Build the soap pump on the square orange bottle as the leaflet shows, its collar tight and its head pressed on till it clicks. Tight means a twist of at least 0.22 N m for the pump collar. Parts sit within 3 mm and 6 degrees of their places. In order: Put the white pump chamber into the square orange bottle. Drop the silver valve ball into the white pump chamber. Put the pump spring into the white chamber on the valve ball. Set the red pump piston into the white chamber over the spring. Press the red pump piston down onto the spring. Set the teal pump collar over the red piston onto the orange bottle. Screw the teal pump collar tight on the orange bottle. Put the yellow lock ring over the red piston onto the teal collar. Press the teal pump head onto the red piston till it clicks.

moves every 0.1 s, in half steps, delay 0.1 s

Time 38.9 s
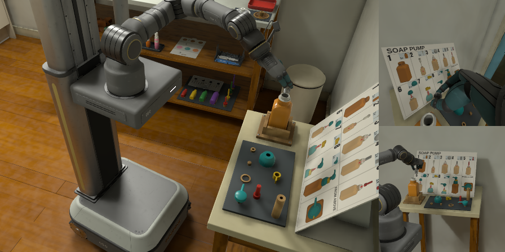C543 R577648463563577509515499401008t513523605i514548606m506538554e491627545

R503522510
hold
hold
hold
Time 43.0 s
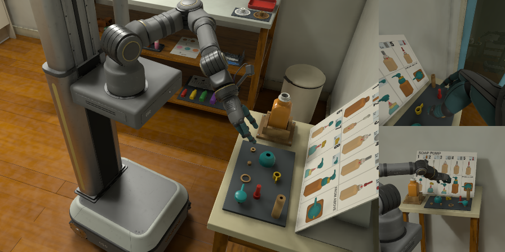C543 R545665418567572483474500403032t513509605i513570606m505537562e507632527

R476576400497518496500e540552422
R491570422
R503560447
R506538473
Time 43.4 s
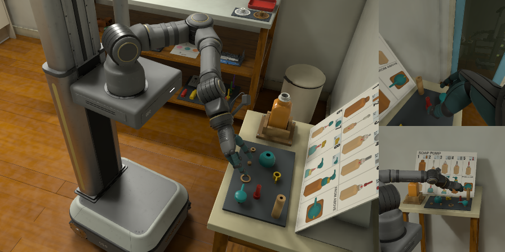C543 R542676402566571476465500406032t513509605i513570606m505537562e512639516

hold
hold
hold
hold
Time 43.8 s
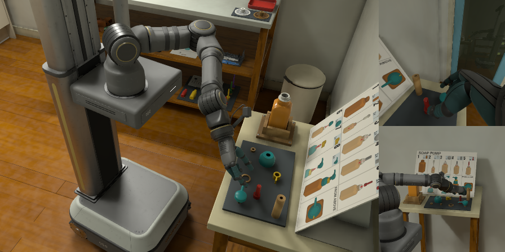C543 R543680400566571475465500406032t513509605i513570606m505537562e513641514

hold
hold
hold
R500498500
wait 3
R509510495t500502500i500498500
R519522491t500504500i500496500
R527530488502500500500
